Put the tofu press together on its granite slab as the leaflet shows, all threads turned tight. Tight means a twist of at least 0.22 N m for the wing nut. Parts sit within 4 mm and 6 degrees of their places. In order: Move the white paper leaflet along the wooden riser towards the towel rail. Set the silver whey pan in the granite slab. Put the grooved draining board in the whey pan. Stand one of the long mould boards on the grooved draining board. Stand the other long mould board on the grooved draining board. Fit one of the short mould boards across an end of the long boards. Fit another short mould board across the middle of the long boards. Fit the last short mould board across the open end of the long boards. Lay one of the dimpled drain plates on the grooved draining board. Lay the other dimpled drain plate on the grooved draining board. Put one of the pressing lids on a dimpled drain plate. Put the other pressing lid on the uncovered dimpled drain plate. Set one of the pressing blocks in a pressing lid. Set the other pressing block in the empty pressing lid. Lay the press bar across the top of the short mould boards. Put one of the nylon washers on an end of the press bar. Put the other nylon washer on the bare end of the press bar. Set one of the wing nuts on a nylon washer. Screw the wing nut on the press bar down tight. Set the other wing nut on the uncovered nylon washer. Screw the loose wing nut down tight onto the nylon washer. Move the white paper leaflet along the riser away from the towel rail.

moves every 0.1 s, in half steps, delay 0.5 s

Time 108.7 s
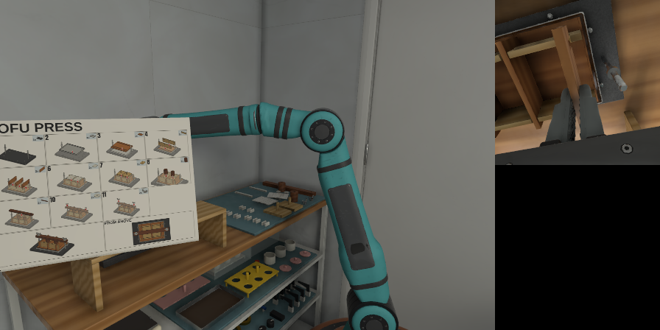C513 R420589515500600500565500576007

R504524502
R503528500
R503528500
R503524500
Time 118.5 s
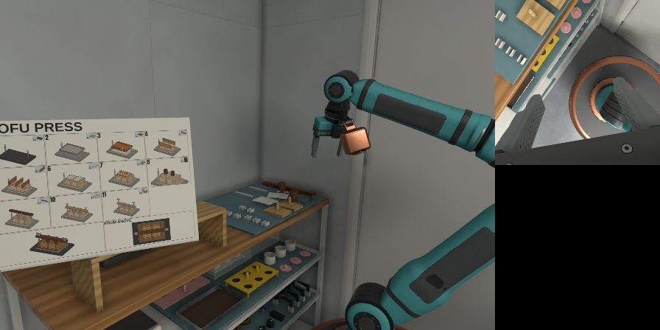C513 R564550514497594533600500508078

R470536561500548500500
R469536561500548500500
R470536560500548500500
R470536562500548500500
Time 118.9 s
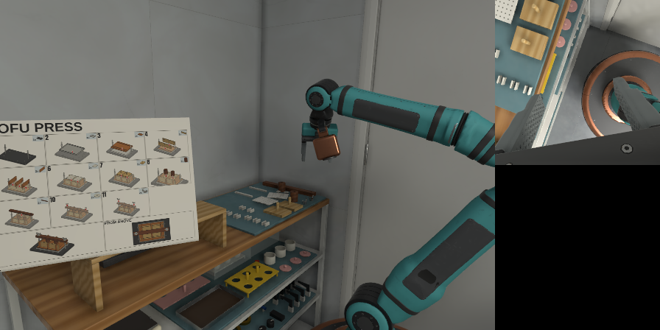C513 R559556524507594533598500480078

R469536561502546499500
R470534561502546499500
R470534559503546500500
R470536556501548501500
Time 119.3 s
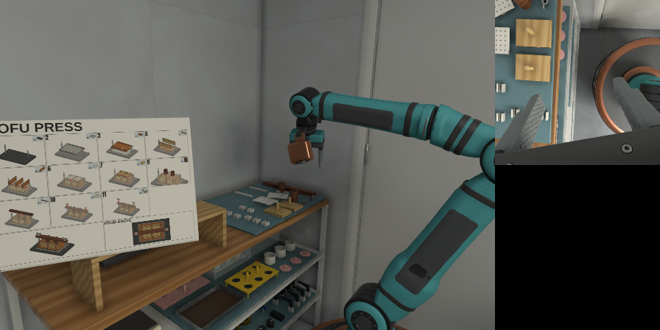C513 R554563535516594529588500453078

R469536558502548501500
R469536556500548500500
R468536558500548500500
R470536557500548500500
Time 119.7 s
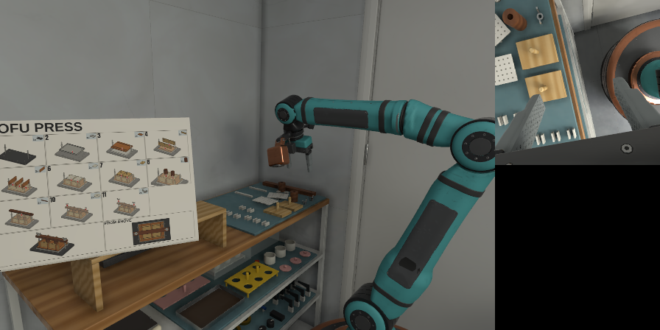C513 R549569545524594524571500430078

R469536556500548500500
R468536555500546500500
R466536555500546500500
R466536555500546500500
